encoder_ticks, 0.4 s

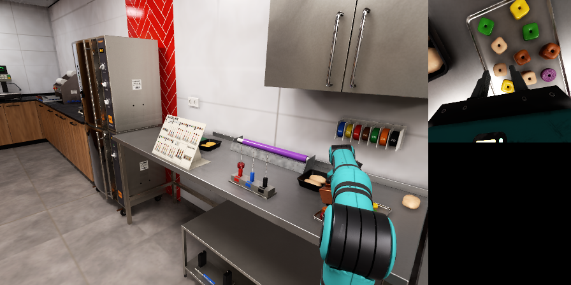R joints -32 -6 103 -11 67 -145, 588 280 61, 34 0 -94, 0 -100 0, 42. Base. Camera -395 -180 602, 52 80 -31, 84 -55 1
1685,1974,3215,1918,2810,393,42,0,0,2048

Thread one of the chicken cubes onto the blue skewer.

1689,1975,3249,1925,2770,363,48,0,0,2048
